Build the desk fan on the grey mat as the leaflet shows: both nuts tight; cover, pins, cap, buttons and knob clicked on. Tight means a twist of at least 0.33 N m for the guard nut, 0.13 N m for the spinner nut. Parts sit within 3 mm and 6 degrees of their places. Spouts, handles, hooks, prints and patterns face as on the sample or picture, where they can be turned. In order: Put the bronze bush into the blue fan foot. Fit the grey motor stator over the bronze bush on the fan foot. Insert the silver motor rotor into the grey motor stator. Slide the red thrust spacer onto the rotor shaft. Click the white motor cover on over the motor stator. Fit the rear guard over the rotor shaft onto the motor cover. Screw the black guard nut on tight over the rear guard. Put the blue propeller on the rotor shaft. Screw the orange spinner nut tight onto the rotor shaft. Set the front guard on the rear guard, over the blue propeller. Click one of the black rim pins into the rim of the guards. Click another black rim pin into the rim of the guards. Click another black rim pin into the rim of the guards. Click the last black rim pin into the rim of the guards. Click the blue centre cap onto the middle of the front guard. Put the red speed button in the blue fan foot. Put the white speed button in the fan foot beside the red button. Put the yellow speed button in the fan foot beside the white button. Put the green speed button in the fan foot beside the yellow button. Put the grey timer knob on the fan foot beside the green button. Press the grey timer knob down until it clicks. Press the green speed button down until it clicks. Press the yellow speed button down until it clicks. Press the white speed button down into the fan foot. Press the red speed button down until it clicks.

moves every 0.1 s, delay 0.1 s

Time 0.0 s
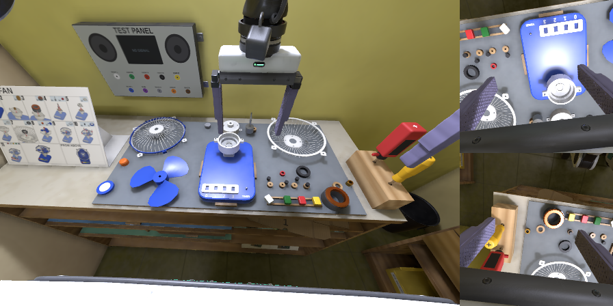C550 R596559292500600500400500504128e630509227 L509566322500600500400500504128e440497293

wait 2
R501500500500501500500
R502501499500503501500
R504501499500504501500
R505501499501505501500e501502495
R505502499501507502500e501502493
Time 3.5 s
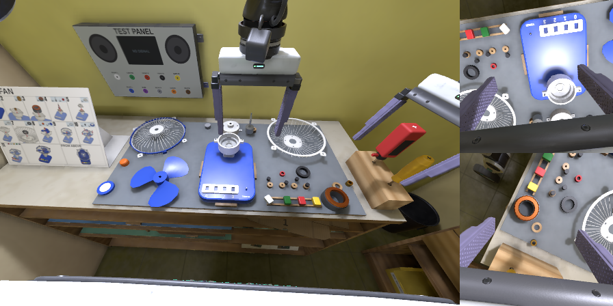C550 R588575310477597498474496597128e632531246 L509566322500600500400500504128e440497293

R503494507499509493500e496485507
R504494506499509494500e496484505
R505493506499508494500e496485505
R506493505500507494500e496486504
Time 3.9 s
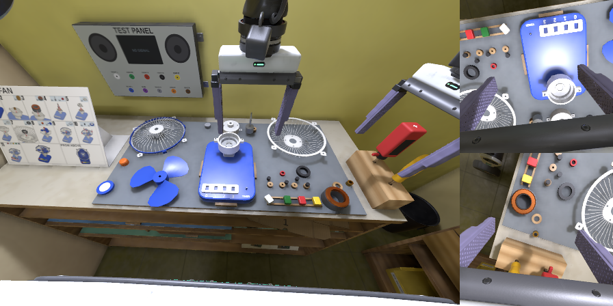C550 R589572313487599498487500599128e630524249 L509566322500600500400500504128e440497293

R506494504500507494500e496487503
R506494503500507495500e496488503
R505494503500506495500e497489501
R505495502501505496500e498492500
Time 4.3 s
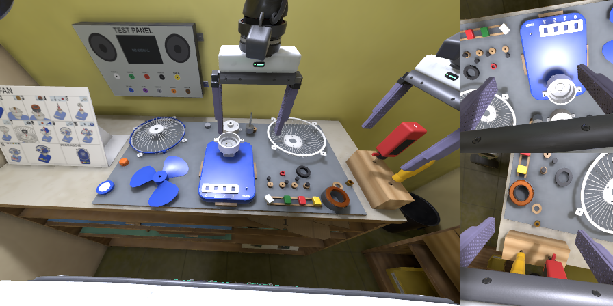C550 R592569315495600499498501600128e628519250 L509566322500600500400500504128e440497293

R504496501501503497500e498494500
R503497501500502498500e499495499
R502498501500502499500
hold
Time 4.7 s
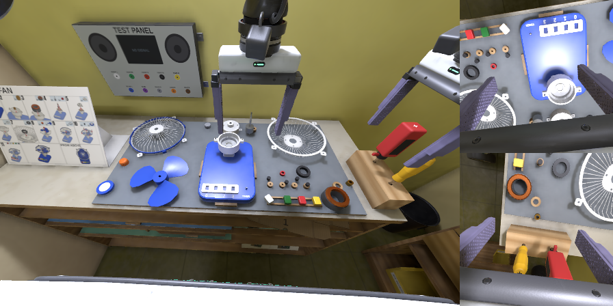C550 R593568315500600500503500600128e628517250 L509566322500600500400500504128e440497293

hold
R501501500500500500460
R503502500500500500460 L497496500
R505507501500500500460 L492491499
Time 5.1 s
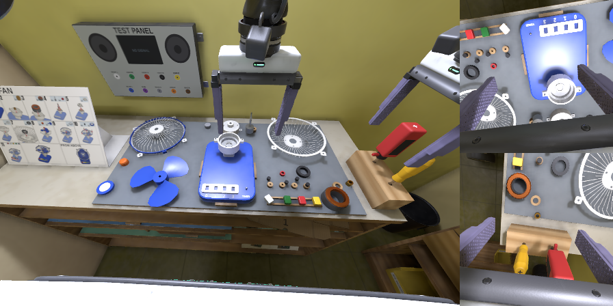C550 R594568315500600500504500600128e628517250 L509566322500600500400500504128e439497293

R509521502 L481490498
R512536502 L468491497500499500500
R512546502500500500460 L459494497
R512549502500500500460 L455498496500499500500
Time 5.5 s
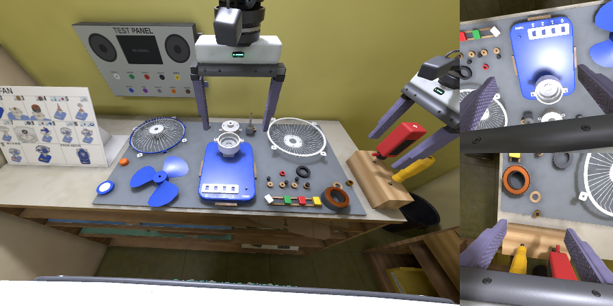C550 R599582316500600500504500600073e630523248 L496562321500600501400500503128e426495291

R511548502500500499465e503511497 L453502496e458500489
R509544501e502509498 L453505496499498501500e459501487
R505536501e502508499 L453507495e460505487
R503529501e501507500 L455509496e461508486
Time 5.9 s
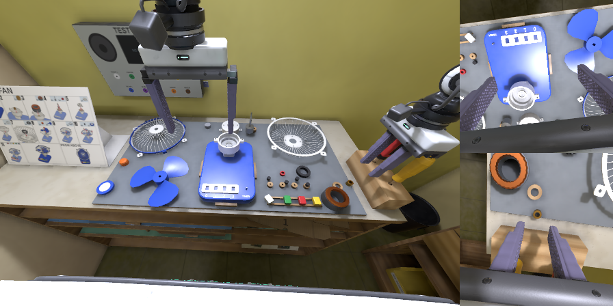C550 R603602317500600499504501600038e631527248 L475564319500600500400500501128e407496286

R502519500e501505499 L459511496500499501500
R501511500e501502498 L464512497
R500505500 L473512497
L481512498499499500500
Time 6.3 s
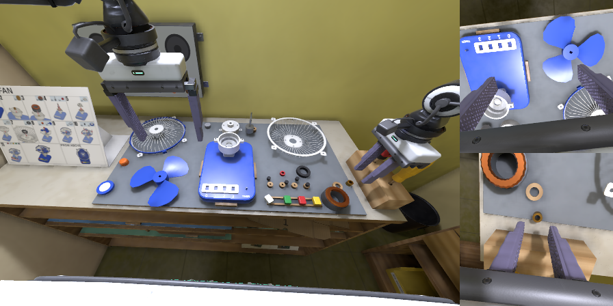C550 R603608317500600500504500600038e631528248 L460569317500600501400500500128e394500280

L489511499
L495508500
hold
L500501500
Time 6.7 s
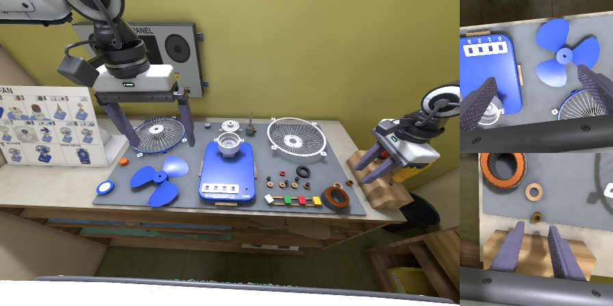C550 R603608317501600500504500600038e631528248 L456572317500600500400500499128e391503279

hold
hold
R499504500
R497509500
R496516500
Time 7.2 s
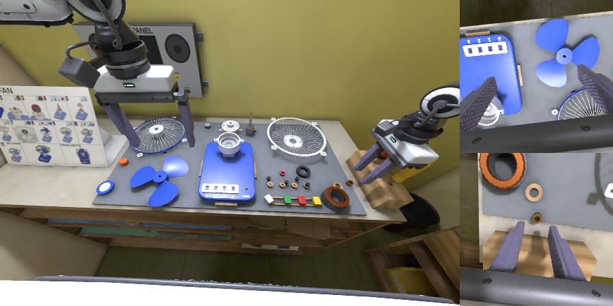C550 R603610317501600500504500600038e631529249 L456572317500600500400500499128e391503279

R495521500
R497520500
R499516500
R500511500
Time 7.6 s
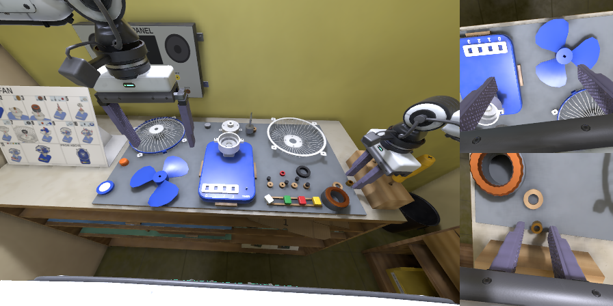C550 R601618317501600500504500600038e630531251 L456572317500600500400500499128e391503279

R500507500
hold
R500501500
hold
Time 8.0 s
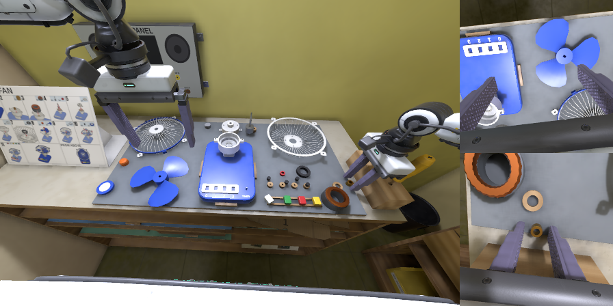C550 R601620317501600500504500600038e630531251 L456572317500600500400500499128e391503279

hold
R500500500500500500462
hold
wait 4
R500499500
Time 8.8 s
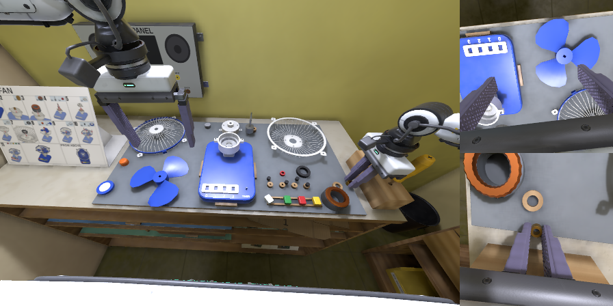C550 R601620317501600500504500600017e630531251 L456572317500600500400500499128e391503279

R500494500
R500486500
R500474500
R500462500
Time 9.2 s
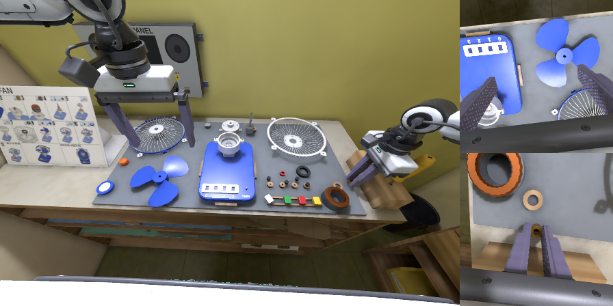C550 R601615317501600500504500600017e630530249 L456572317500600500400500499128e391503279

R500455500e501487493
R497453501
R484459505
R469469510
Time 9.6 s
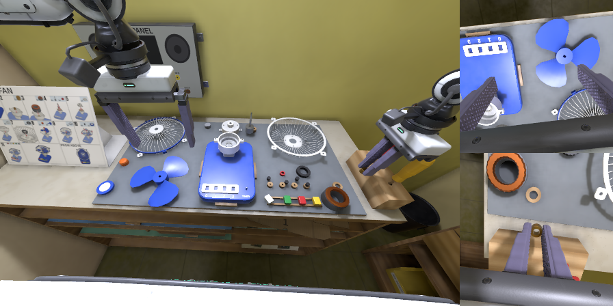C550 R600596317500600500504500600017e630524250 L456572317500600500400500499128e391503279

R460479512
R455485514
R453490514e480484529
R452493514e477484529
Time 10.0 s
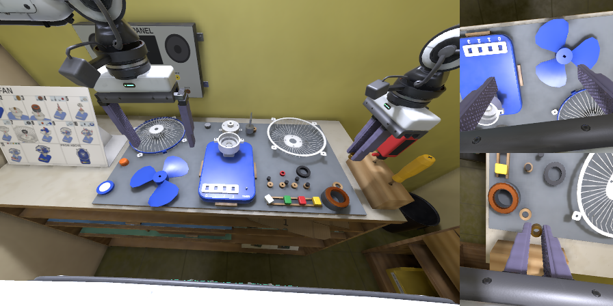C550 R582587323501600499504501600017e622517262 L456572317500600500400500499128e391503279

R452494515e475487529
R453495515e473490529
R452496515e471492528
R452497514e468493527
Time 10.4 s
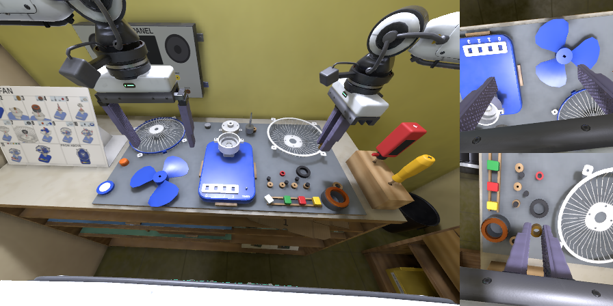C550 R561584329501600499504501600017e609513276 L456572317500600500400500499128e391503279

R452498514e466494525
R452499515e465497524
R453500515e463499523
R453500515e460499521
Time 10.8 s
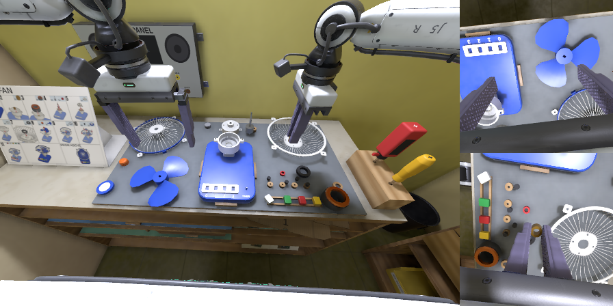C550 R539584335501600499504501600017e592511287 L456572317500600500400500499128e391503279

R452502515e459501518
R452503514
R453505514
R454507514
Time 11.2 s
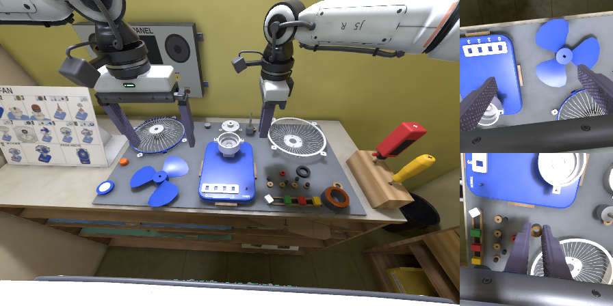C550 R518585341501600499504501600017e572512295 L456572317500600500400500499128e391503279

R457509514
R462512512
R473516509
R484517506
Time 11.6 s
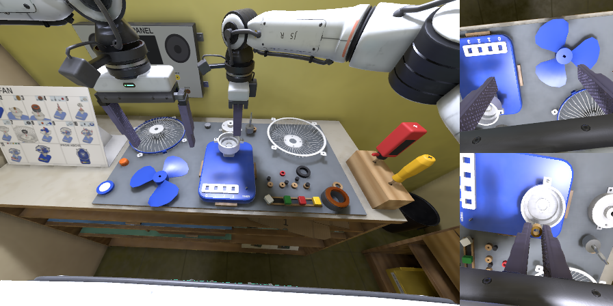C550 R500589347501600499504501600017e554518298 L456572317500600500400500499128e392503279

R493514503
R498509501
R500504500
hold
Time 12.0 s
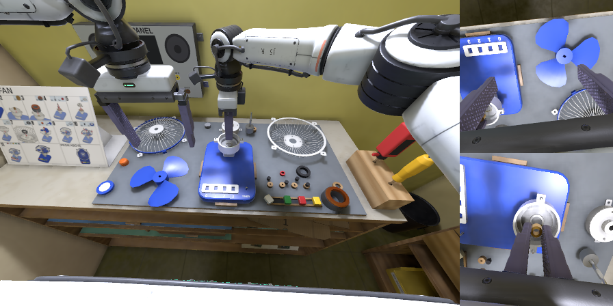C550 R497595348501600500504500600017e552521298 L456572317500600500400500499128e391503279

hold
R500504500
R500509500
R499512500
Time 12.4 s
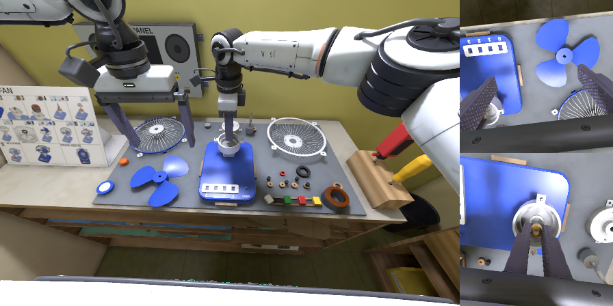C550 R497597348501600500504500600017e552522299 L456572317500600500400500499128e391503279

R499513500
R500512501
R500510500
R500508500
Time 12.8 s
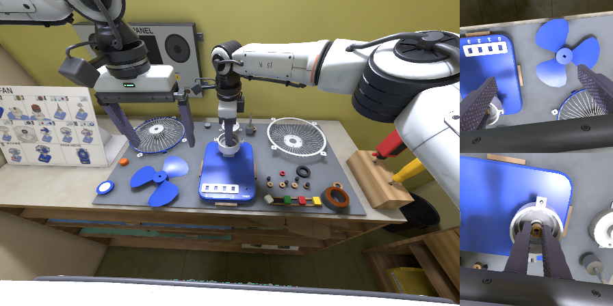C550 R496602348501600500504500600017e552525299 L456572317500600500400500499128e391503279

R500506500
hold
hold
R500507500
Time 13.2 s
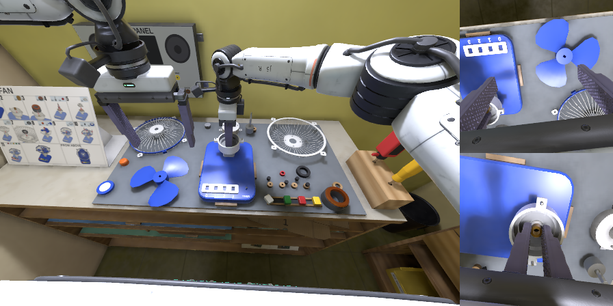C550 R496603348501600500504500600017e552525299 L456572317500600500400500499128e391503279

R500511500
R501516500500499500500
R501521500
R501523500
